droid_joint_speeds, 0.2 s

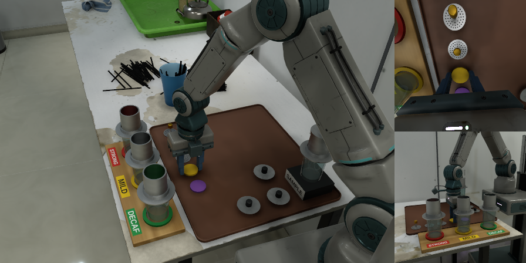R joints -25 38 3 111 -4 31 27, 482 223 23, 0 0 -100, 7 -100 0, 41. Torso joints 449. Camera -229 427 743, 74 -23 -63, -29 -96 2

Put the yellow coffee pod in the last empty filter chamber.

[0.01, -0.13, 0.01, 0.00, 0.01, 0.13, -0.01, 0.65, 0.000]
